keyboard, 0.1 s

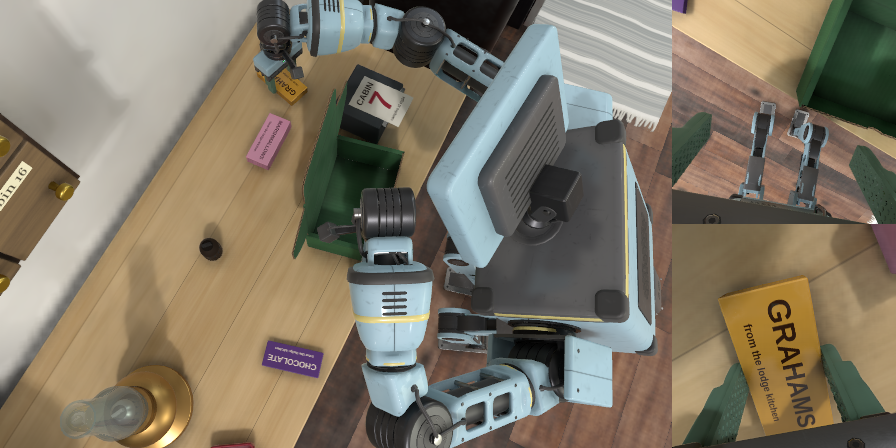R -132 1082 704, -2 100 0, -69 -1 -73, 57. L 72 866 217, 0 100 0, 15 0 99, 110. Base. Camera 1104, 0 96 29, 100 0 0

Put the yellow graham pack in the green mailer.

R> r8 x3
